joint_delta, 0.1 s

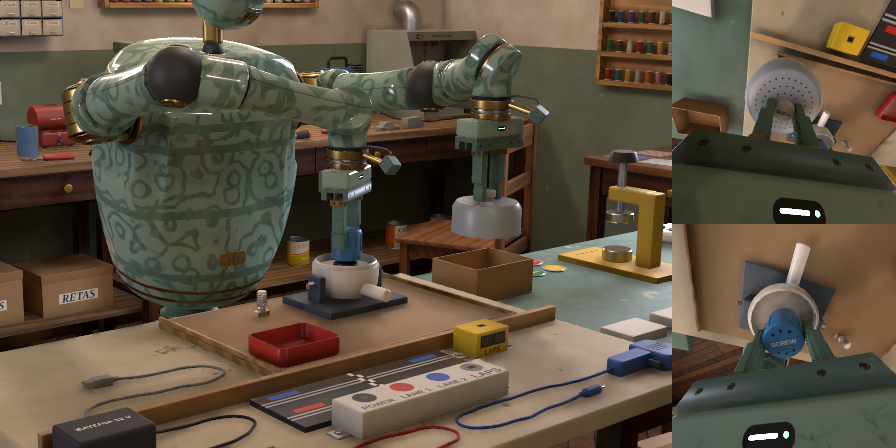R joints 118 8 -108 90 -99 90 -158, 479 9 125, 1 0 -100, 48 -87 0, 51. L joints 108 12 -80 42 133 -129 77, 652 160 214, 0 0 -100, 1 -100 0, 25. Torso joints 268. Base. Camera 1870 -1165 533, -75 62 -21, 64 77 1

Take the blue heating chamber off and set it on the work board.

R526509507477519530483490 L500498500497500500499475 B500500500
